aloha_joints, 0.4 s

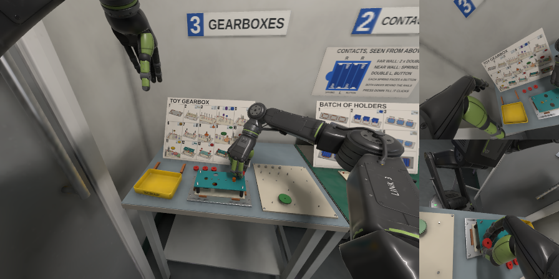R joints 104 60 -102 78 133 -95 -93, 442 -331 61, -1 -1 -100, -38 93 -1, 16, tips 15 30 123, 24 61 125, 6 62 125, -10 43 56, -22 42 51. L joints 128 -8 -71 38 86 -95 30, 516 -80 387, -1 0 -100, -94 33 1, 96, tips 15 12 123, 21 -106 124, 4 -106 125, -13 -107 122, -28 -104 102. Torso joints 259. Base. Camera 104 -41 446, 79 -37 -50, -42 -91 0
[2.237, -0.131, -1.247, 0.668, 1.493, -1.663, 0.527, 1.00, 0.015, 0.012, 0.123, 0.021, -0.106, 0.124, 0.004, -0.106, 0.125, -0.013, -0.107, 0.122, -0.028, -0.104, 0.102, 1.821, 1.051, -1.788, 1.365, 2.324, -1.652, -1.615, 0.17, 0.015, 0.030, 0.123, 0.024, 0.061, 0.125, 0.006, 0.062, 0.125, -0.010, 0.043, 0.056, -0.022, 0.042, 0.051, 0.259, 0.000, 0.000, 0.000]

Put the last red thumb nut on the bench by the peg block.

[2.241, -0.135, -1.246, 0.660, 1.494, -1.665, 0.524, 1.00, 0.015, 0.012, 0.123, 0.021, -0.106, 0.124, 0.004, -0.106, 0.125, -0.013, -0.107, 0.122, -0.028, -0.104, 0.102, 1.856, 0.801, -1.905, 1.194, 2.255, -2.020, -2.306, 0.01, 0.017, 0.047, 0.118, 0.022, 0.051, 0.122, 0.005, 0.055, 0.122, -0.010, 0.044, 0.055, -0.021, 0.042, 0.051, 0.258, 0.000, 0.000, 0.000]
